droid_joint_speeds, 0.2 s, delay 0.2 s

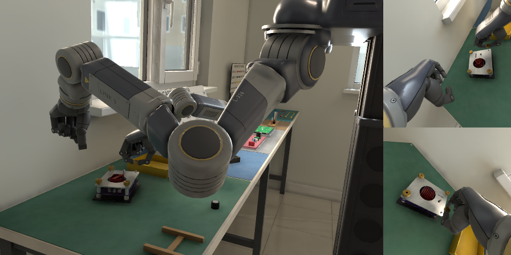R joints -1 49 -67 83 11 -77 54, 511 100 67, 8 1 -100, 96 27 8, 4, tips 18 33 106, 18 58 108, 6 45 63, -10 43 56, -22 42 51. L joints 66 62 -62 87 76 -78 -26, 530 317 171, 3 -5 -100, -82 57 -6, 14, tips 17 -26 107, 17 -68 108, 6 -43 75, -10 -40 66, -21 -39 60. Torso joints 536. Base. Camera 6 882 386, 38 -90 -21, -92 -40 5

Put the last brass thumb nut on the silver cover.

[0.00, -0.05, -0.02, -0.06, -0.05, 0.08, 0.02, 1.00, 0.000, 0.000, 0.000, 0.000, 0.000, 0.000, 0.000, 0.000, 0.000, 0.000, 0.000, 0.000, 0.000, 0.000, 0.000, 0.00, 0.00, 0.00, 0.00, 0.00, 0.00, 0.00, 0.85, 0.000, 0.000, 0.000, 0.000, 0.000, 0.000, 0.000, 0.000, 0.000, 0.000, 0.000, 0.000, 0.000, 0.000, 0.000, 0.000, 0.000, 0.000, 0.00]
